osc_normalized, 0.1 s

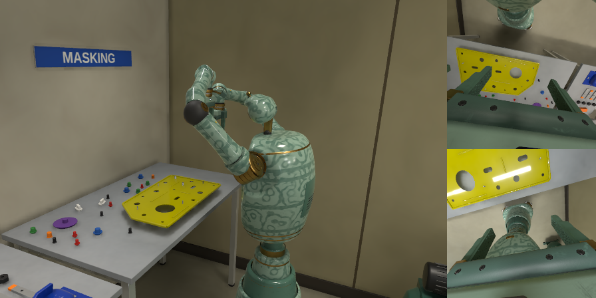R 388 -136 414, 0 0 -100, 0 -100 0, 110. L 318 139 510, 0 0 -100, 0 100 0, 110. Base. Camera -401 1462 794, 41 -87 -26, -90 -43 3

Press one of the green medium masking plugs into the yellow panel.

[0.000, 0.000, 0.000, 0.000, 0.000, 0.000, -1.00, 0.000, 0.000, 0.000, 0.000, 0.000, 0.000, -1.00, 0.056, 0.004, -0.045]
